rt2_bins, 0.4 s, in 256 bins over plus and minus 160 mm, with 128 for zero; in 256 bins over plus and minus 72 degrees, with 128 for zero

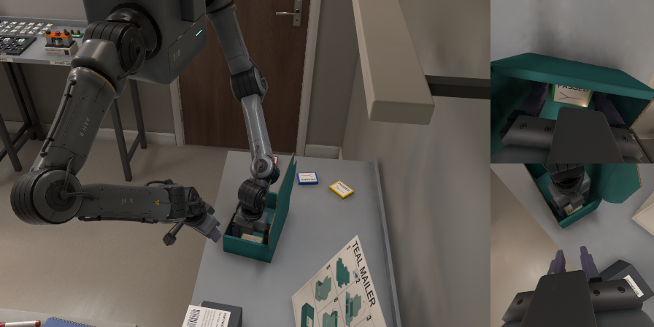R 218 -215 190, 14 40 -91, 95 -32 0, 32. L 287 -63 18, 0 0 -100, -100 -3 0, 87. Base. Camera 590 -1003 1169, -25 72 -64, 94 33 0

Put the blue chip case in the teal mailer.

0 128 128 128 128 128 128 169 127 128 148 128 128 128 18 128 128 128
